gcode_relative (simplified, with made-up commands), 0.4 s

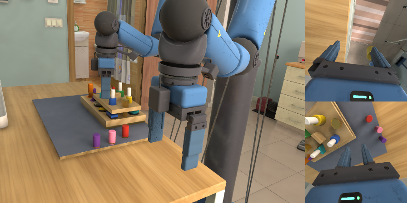R 448 -67 148, 1 0 -100, 35 94 0, 34. L 505 385 185, 0 0 -100, 0 100 0, 94. Base. Camera 761 705 409, -52 -79 -32, -85 53 7

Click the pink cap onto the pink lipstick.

T1 G91 G1 X11.5 Y72.9 Z-51.7 A-0.1 B0.3 C0.1 S34.3
